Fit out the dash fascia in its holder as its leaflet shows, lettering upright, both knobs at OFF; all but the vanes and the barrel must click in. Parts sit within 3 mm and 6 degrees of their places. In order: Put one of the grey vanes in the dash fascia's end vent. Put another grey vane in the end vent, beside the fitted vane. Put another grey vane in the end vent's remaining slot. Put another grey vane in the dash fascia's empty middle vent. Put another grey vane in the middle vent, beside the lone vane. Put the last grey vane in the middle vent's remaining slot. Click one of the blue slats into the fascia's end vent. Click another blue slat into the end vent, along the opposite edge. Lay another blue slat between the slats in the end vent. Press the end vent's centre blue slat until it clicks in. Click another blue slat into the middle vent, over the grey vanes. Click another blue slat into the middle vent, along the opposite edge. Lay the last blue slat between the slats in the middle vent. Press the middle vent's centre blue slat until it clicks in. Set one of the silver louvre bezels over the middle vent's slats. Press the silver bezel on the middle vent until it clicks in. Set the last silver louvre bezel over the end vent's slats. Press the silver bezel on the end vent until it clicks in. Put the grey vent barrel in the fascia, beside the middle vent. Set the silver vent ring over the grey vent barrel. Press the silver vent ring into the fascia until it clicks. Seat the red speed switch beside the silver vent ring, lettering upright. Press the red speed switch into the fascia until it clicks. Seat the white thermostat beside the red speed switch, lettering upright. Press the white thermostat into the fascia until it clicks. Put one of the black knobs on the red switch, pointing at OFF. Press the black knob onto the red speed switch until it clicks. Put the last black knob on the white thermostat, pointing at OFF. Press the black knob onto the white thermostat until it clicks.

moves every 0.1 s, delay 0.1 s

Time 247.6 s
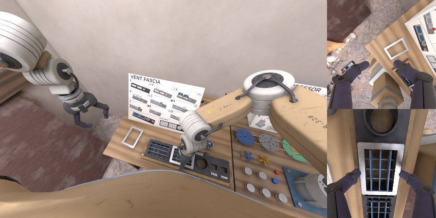C555 R524649280500600500471500404078t500449646i500544646e566553298 L431601306500600500579500561050t500534646i500467647e383520291

Rt500510500i500485499
Rt500499500i500500501
Rt500498500i500502500
Rt500496500i500504500
Rt500492500i500511500
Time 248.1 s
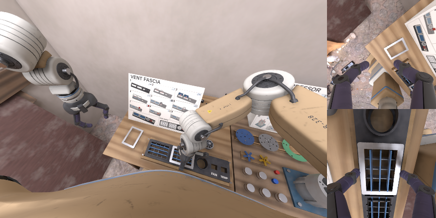C555 R524649280500600500471500404082t500447646i500546647e566553298 L431601306500600500579500561050t500534646i500467647e383520291

Ri500511500
Rt500499500i500507500
hold
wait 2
R501497499
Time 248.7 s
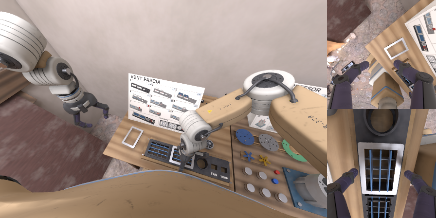C555 R524649280500600500471500404097t500443646i500556647e566553298 L431601306500600500579500561050t500534646i500467647e383520291

R501492499
R501490499
R501491498499499500500
R501493498
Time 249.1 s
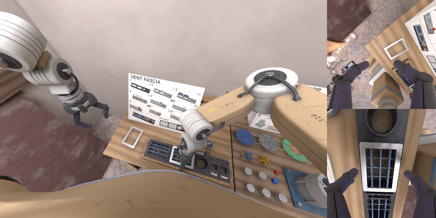C555 R524647280500600500472500404097t500443646i500556647e566551298 L431601306500600500579500561050t500534646i500467647e383520291

hold
hold
hold
Rt500515500i500489500
hold
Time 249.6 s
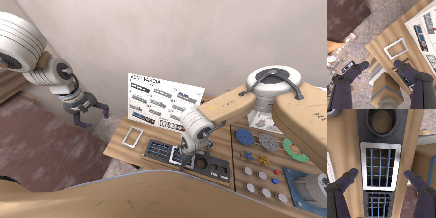C555 R524645280500600499472499404097t500443646i500556647e567550298 L431601306500600500579500561050t500534646i500467647e383520291

Ri500489500
Rt500503500i500489500
Rt500501500i500490500
Rt500503500i500495500
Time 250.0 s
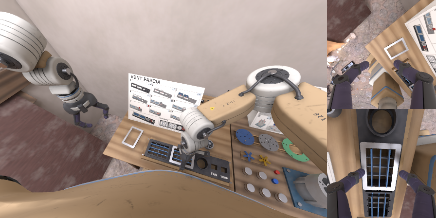C555 R524646280500600499472499404069t500457646i500543647e567550298 L431601306500600500579500561050t500534646i500467647e383520291

Rt500502500i500497500
Rt500503500i500491499
Rt500504500i500498500
Rt500507499i500492498
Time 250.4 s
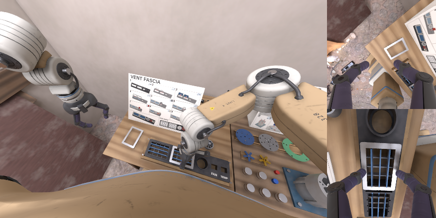C555 R524646280500600499472499404060t500460646i500536647e567550298 L431601306500600500579500561050t500534646i500467647e383520291

R501500500t500502500i500503500
R501502502501501500500
R501505502
R501506501
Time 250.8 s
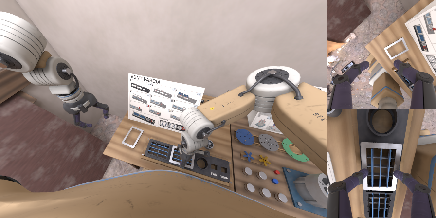C555 R524646280500600499472499404054t500464646i500534646e567551298 L431601306500600500579500561050t500534646i500467647e383520291

R501505499
R501506499
R501507499i500501501
hold
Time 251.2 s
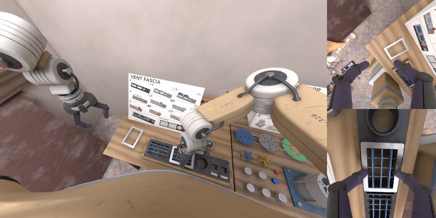C555 R524647281500600500471500404056t500463646i500536646e567552299 L431601306500600500579500561050t500534646i500467647e383520291

R501503499
R501496499
R501491499
R501488499
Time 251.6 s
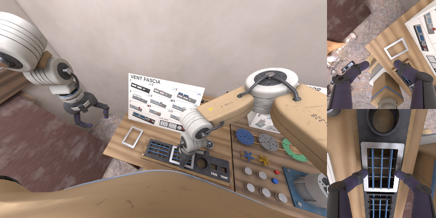C555 R524647281500600500471500404057t500463646i500537646e567551298 L431601306500600500579500561050t500534646i500467647e383520291

R501490498
hold
hold
hold
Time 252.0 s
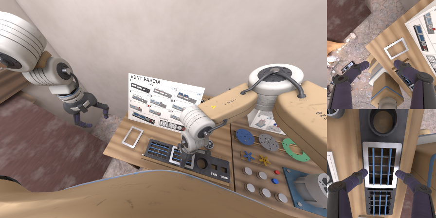C555 R524644281500600500471500404057t500463646i500537647e567549299 L431601306500600500579500561050t500534646i500467647e383520291

hold
R505491500t500504500i500496500 L504504499500504500500t500506500i500495500e504499503
R512482502t500505499i500493499 L508512500500510500500t500518500i500483500e509498507
R526474505t500503500i500497500 L514522502500517500500t500522500i500478500e514502513
R538470508t500506499i500491498 L518529503500522500500e517510517
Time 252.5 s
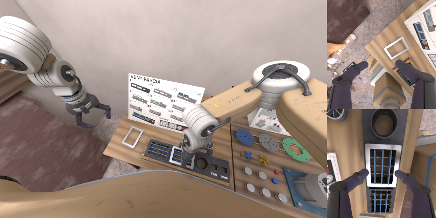C555 R526641281500600500471500404051t500466646i500534647e570546299 L432603306500600500583500556063t500541646i500461647e385520292

R545467510t500499500i500501500 L521535503501526500500
R546466510 L521538503501528500500
R547466510e552466483 L521539503501530499500
R547466510e549459477 L521539504501530499500
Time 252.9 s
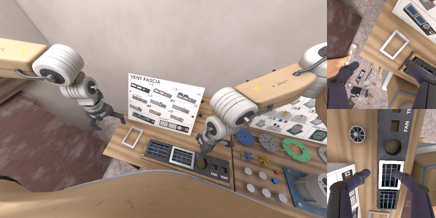C555 R543628285499600500471500404047t500467646i500531646e589535297 L440618308499600499597501523095t500557646i500444647e393526300

R547465510e548460470 L522539504501530499500
R546465510 L522540503501529499500
R545466509 L519539502501526499500
R542468509 L515536502501521500500
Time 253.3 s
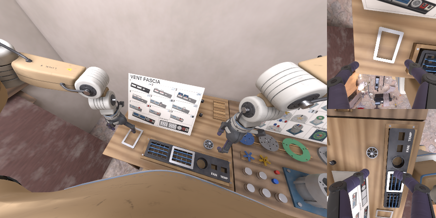C555 R562613290499600500471500404050t500466646i500533646e609519285 L448634310499600499598500481096t500557646i500444647e403537306

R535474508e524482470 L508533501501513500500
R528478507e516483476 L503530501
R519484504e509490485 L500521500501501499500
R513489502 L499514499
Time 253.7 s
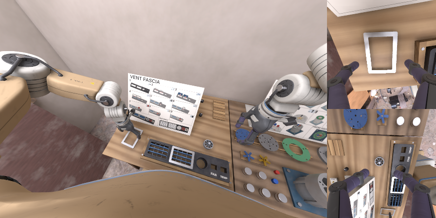C555 R577603294499600500472500404050t500466646i500533646e621512271 L452649311499600500592501461096t500557646i500444647e410547307

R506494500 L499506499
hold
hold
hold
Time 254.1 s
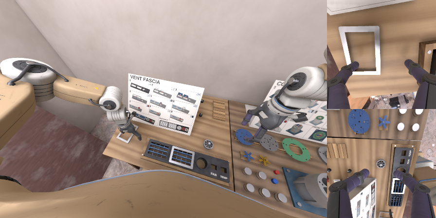C555 R580600294499600500471500404050t500466646i500533646e623512268 L452653311499600500592501461096t500557646i500444647e410550307

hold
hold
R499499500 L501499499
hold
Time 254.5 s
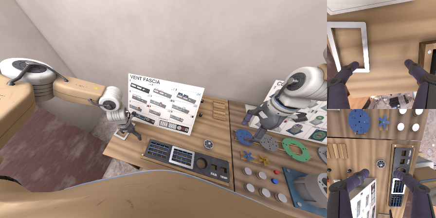C555 R580600294500600500471500404050t500466646i500533646e623512268 L452653311500600500592500461096t500557646i500444647e410550307

hold
R499498499
hold
L498498500
L493498505500501500500
L487499511
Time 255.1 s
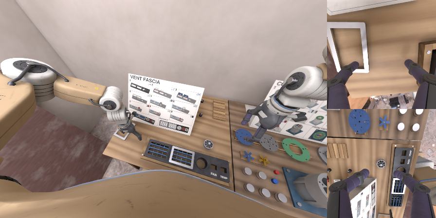C555 R580600295500600500471500404050t500466646i500533646e623512269 L453653311500600500592500461096t500557646i500444647e410550307

L481499515500502500500
L479499517
L478498518500502500500
L479498517500502500500
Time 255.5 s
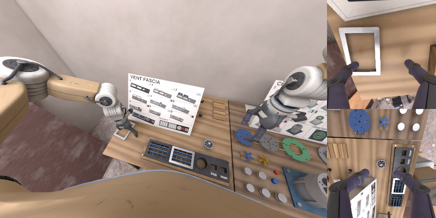C555 R580600295500600500471500404050t500466646i500533646e623512269 L446653317499600500591500459096t500557646i500444647e406549306

L483498514
L488499510501501500500
L493499505
hold
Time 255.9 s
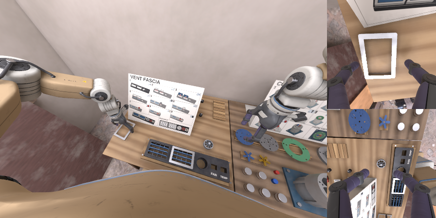C555 R580600295500600500471500404050t500466646i500533646e623512269 L439653323500600500590500457096t500557646i500444647e403547305

L500498499500500500500
hold
L500499499
L499500499
L499506498
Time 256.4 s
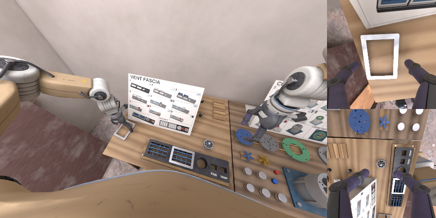C555 R580600295500600500471500404050t500466646i500533646e623512269 L439653324500600500590500457096t500557646i500444647e402547305

L499512498
L500515498
L500511499
L500506499
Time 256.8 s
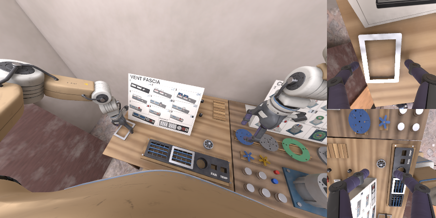C555 R580600295500600500471500404050t500466646i500533646e623512269 L439657324500600500590500457096t500557646i500444647e404550305

hold
L500499499
hold
Lt500493500i500504500
hold
Li500504500
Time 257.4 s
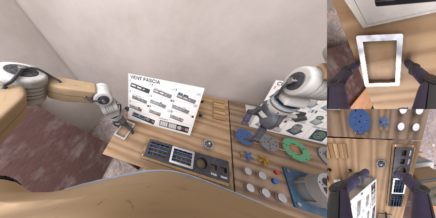C555 R580600295500600500471500404050t500466646i500533646e623512269 L439659324500600500590500457093t500554646i500445647e404551305

Lt500497500i500499500
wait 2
Li500506500
Lt500492500i500517500
Lt500485500i500527499
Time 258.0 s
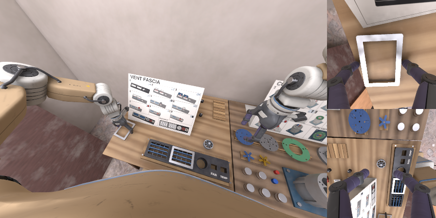C555 R580600295500600500471500404050t500466646i500533646e623512269 L439659324500600500590500457089t500551646i500445647e404551305

Lt500484500i500528499
L501498498
L502491497t500488499i500528498
L503481497500500500500
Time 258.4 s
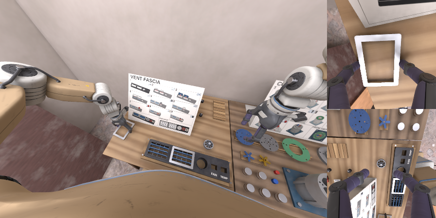C555 R580600295500600500471500404050t500466646i500533646e623512268 L438659324500600500590500457079t500544647i500449647e404551304

L503467498500498500500t500485498i500526497
L506459495500494500500t500483498i500524497e497473502
L516466488500484500500
L527480482500475500500
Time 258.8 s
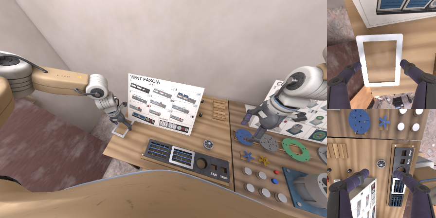C555 R580600295500600500471500404050t500466646i500533646e623512269 L441646323500600501593500463078t500546646i500452647e401544305

L533492478499470501500
L535497477499468501500
L535499477500468500500
L534499477500468500500
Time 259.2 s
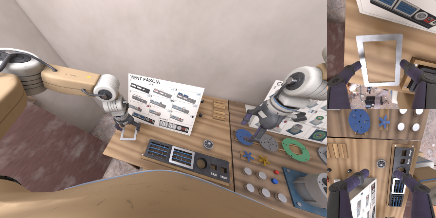C555 R580600295500600500471500404050t500466646i500533646e623512269 L454643314500600500600500505078t500546646i500451647e408544307

L533499477499469500500
L533499477500468500500
L533499477500468500500e533503504
L534499477500468499500e537499503
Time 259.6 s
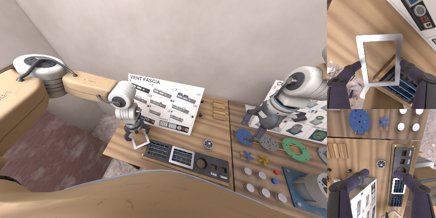C555 R580600295500600500471500404050t500466646i500533646e623512269 L468643305500600500588500548078t500546646i500451647e420548309

L534499477500468500500e538500501
L534499477500468500500e540501498
L532499478500470500500e537502496
L530500480500471500500e534501495
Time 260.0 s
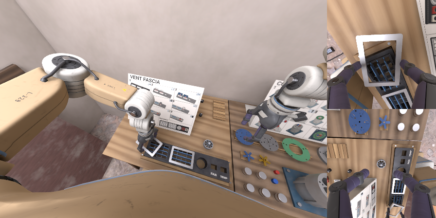C555 R580600295500600500471500404050t500466646i500533646e623512269 L482643296500600500558500582078t500546646i500451647e436549310

L524504483500476499500e529502494
L518508486500481499500e523504494
L510510492500490499500e513508495
L502510497
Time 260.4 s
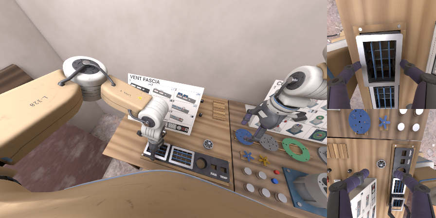C555 R580600295500600500471500404050t500466646i500533646e622511269 L492645290500600500530500595078t500546646i500451647e448549307

L499506500
L499502499500500500500
hold
hold
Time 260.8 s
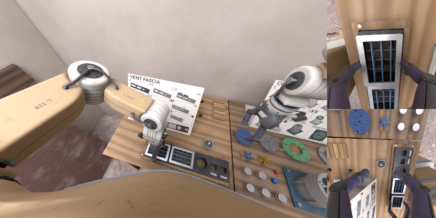C555 R580600295500600500471500404050t500466646i500533646e623511269 L492648290500600500529500596078t500546646i500451647e449552307

L499499500
L499499501501500499500
L499500501
L499501500
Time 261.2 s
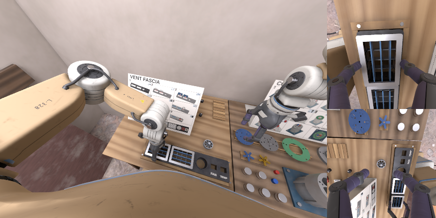C555 R580600295500600500471500404050t500466646i500533646e622511269 L492648290501600500529499596078t500546646i500451647e449552307

L499502500
L499501499
L499500499
hold
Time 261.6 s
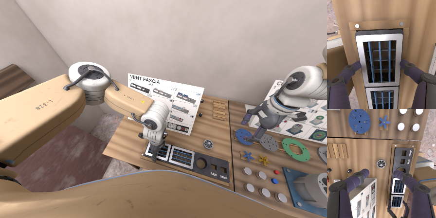C555 R580600295500600500471500404050t500466646i500533646e622511269 L492649290501600501529499596078t500546646i500451647e449553306

hold
Lt500488499i500518499
Lt500496500i500506500
Lt500501500i500499500
Lt500503500i500497500
Lt500505500i500495500
Lt500508500i500494500
Lt500506500i500497500
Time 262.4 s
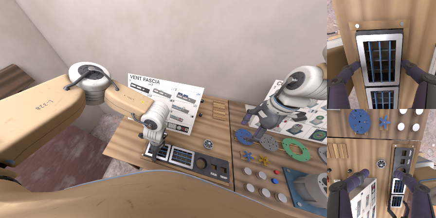C555 R580600295500600500471500404050t500466646i500533646e622511269 L492649290501600501529499596087t500551646i500447647e449553306

hold
hold
L499495499
L499491499
L499490499
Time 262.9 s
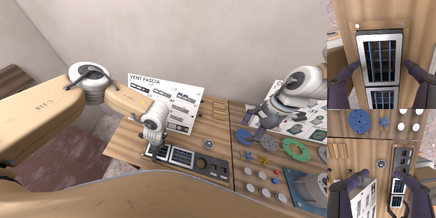C555 R580600295500600500471500404050t500466646i500533646e622511269 L492649290501600501529499596094t500556646i500445647e449552307

L499492499
L499495499
L499497499
hold
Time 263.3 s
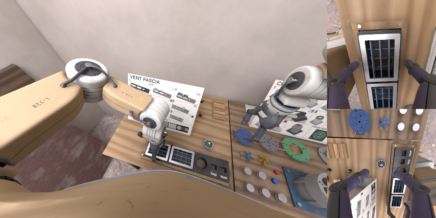C555 R580600295500600500471500404050t500466646i500533646e622511269 L492646290501600501529499596094t500556646i500445647e449550307

hold
Lt500493500i500505500
Lt500487500i500511500
Li500511500
Li500511500
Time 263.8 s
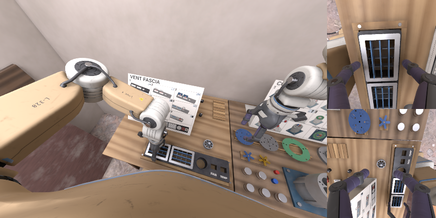C555 R580600295500600500471500404050t500466646i500533646e622511269 L492646290501600501529499596083t500549646i500449647e449550307

Lt500497500i500510500
Lt500497500i500505500
Lt500495500i500504500
Lt500500499i500507499
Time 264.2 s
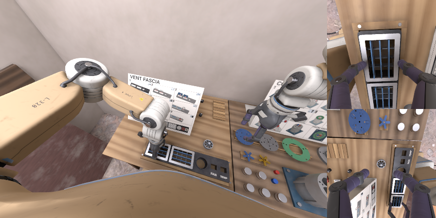C555 R580600295500600500471500404050t500466646i500533646e622511269 L492646290501600501529499596064t500542646i500461647e449550307

Lt500495499i500515498
Lt500496500i500504500
L499500499t500498500i500495500
L499503499i500492501
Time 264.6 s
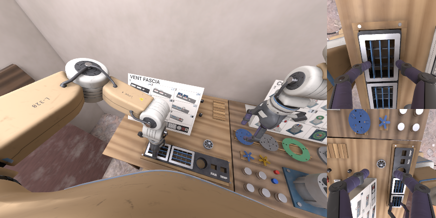C555 R580600295500600500471500404050t500466646i500533646e622511269 L492646290501600501529499596049t500537646i500471646e449550307

L499506498499500501500t500501500
L499508498
L499507498
L499507498
